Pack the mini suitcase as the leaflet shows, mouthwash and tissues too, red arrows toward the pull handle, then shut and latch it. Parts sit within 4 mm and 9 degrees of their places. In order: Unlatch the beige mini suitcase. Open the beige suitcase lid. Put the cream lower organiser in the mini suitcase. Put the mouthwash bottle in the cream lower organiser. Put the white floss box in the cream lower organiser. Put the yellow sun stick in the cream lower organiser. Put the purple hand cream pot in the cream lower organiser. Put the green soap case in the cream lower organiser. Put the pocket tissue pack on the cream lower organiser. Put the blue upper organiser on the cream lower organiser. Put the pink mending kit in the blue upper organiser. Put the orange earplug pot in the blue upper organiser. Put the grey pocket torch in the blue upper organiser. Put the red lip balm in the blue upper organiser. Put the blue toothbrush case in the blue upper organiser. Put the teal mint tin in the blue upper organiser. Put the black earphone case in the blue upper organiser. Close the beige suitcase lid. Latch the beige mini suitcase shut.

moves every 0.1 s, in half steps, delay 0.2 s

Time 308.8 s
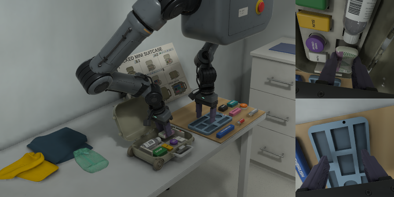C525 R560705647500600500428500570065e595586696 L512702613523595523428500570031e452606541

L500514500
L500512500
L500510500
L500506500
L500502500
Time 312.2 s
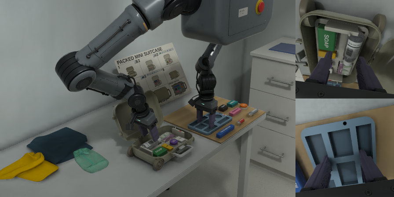C525 R560712647500600500429500570056e596592693 L494694589524594525428500569050e443591514

L428486397502500498500
L434482409
L444484423502500498500
L460488447
L475494465
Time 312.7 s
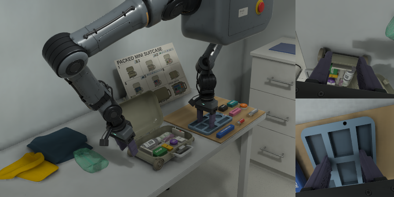C525 R560712647500600500429500570056e596592693 L474691561525593526428500569050e443571492

L489498483
hold
hold
hold
hold
R500482500
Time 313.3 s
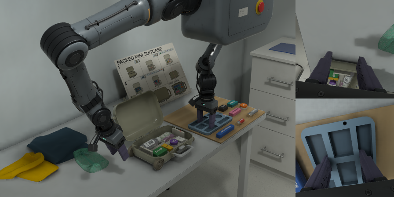C525 R560712647500600500429500570056e596592693 L468689552526593527428500569050e444565487

R500460500
R500438502
R496428499
R477432479
R453446456
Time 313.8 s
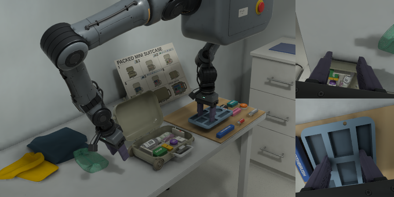C525 R560702647500600500429500570056e598588695 L468689552526593527428500569050e444565487

R428470436
R413492420
R408500412
R408500412
R409500414
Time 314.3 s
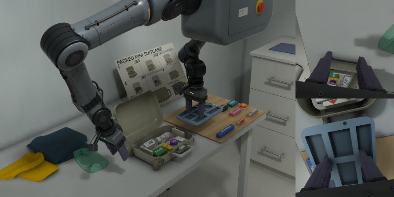C525 R543693631500600500429500570056e582590692 L468689552526593527428500569050e444565487

R407500415
R409500414500498500500
R411498416
R416498423
R425500430
